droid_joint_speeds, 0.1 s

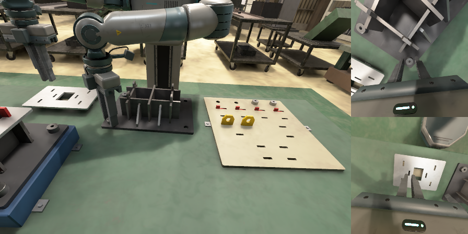R joints 104 66 -104 118 -85 87 -129, 508 -381 92, 0 0 -100, 1 100 0, 13. L joints 87 -4 -94 67 88 -85 25, 633 -139 15, 0 0 -100, 74 68 0, 38. Torso joints 642. Camera 1072 50 358, -80 4 -60, 1 100 6

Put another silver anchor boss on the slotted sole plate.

[0.00, 0.00, 0.00, 0.00, 0.00, 0.00, 0.00, 0.90, 0.00, -0.01, 0.00, -0.04, 0.00, 0.00, -0.02, 0.69, 0.000]
